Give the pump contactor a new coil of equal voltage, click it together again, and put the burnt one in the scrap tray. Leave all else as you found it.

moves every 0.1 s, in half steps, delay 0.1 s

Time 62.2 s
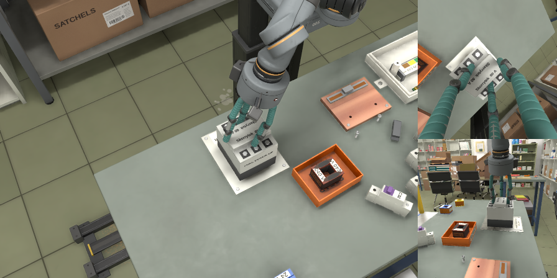C559 R509729389473595485416469455064e558637447

R500538500
R500542500502502499500
R500546500
hold
R498504492502500499510
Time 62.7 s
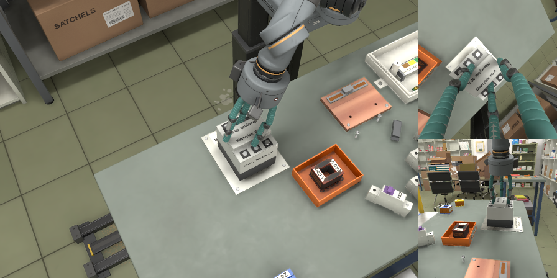C559 R509729389472595484417468455064e558638446

hold
R498504492499500502500
R499504498499500502494
hold
hold
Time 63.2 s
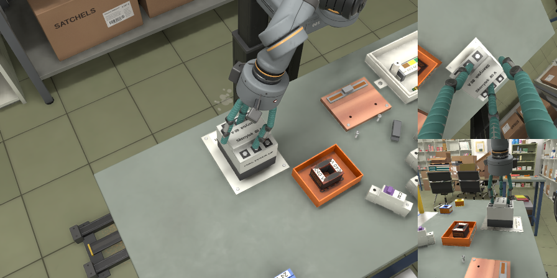C559 R508729388473595485416469455073e557638446

hold
hold
R501504498501500502495
R502504499
R502504501
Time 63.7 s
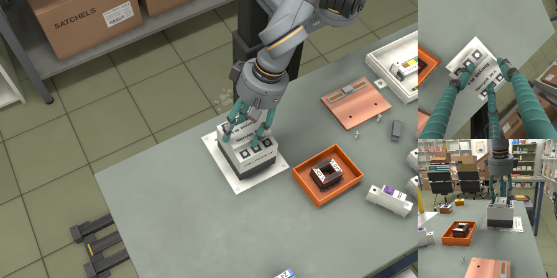C559 R508729389473595485416469455065e558637447

hold
R502504501501500502506
hold
R502502501
R502498501
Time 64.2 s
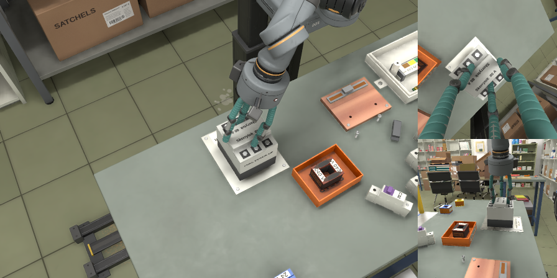C559 R508729389472595485416468455064e558637447

hold
hold
R502502501
R502504501500500500515
hold
hold
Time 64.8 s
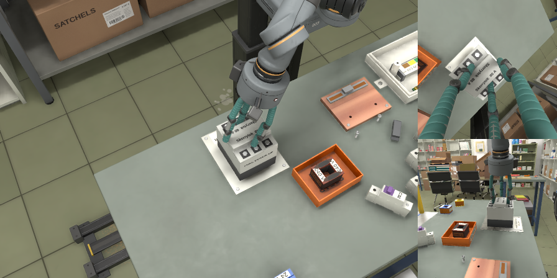C559 R508729389472595485417468455065e558637447

hold
hold
R500504500
R500502500
R500496500
R500484500
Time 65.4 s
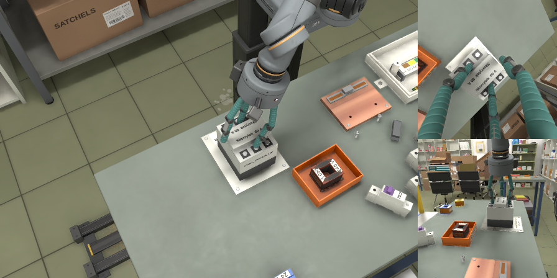C559 R509729389472595485416468455079e558637447

R501458502
R504432507
R512414519
R518408532
R525412540
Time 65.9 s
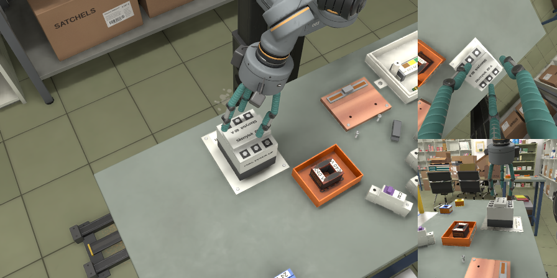C559 R510716391472595484417468455079e561634452

R526422542
R518446532
R510472518
R504490505
hold
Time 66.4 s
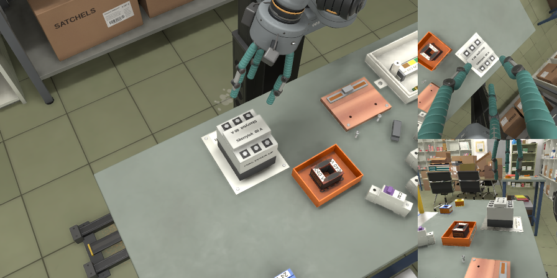C559 R515699400472595484417468455079e566631462

hold
hold
hold
hold
hold
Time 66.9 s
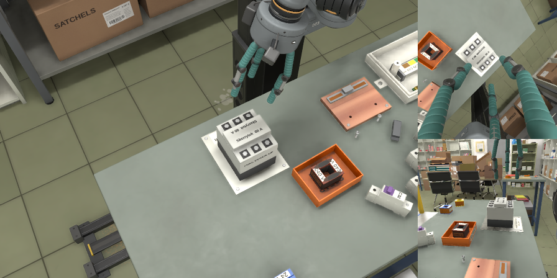C559 R515698400472595485416468455079e566631462

hold
hold
hold
hold
hold
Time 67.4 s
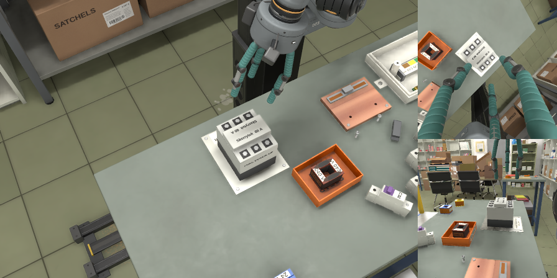C559 R515698400472595485416468455079e566631462

done
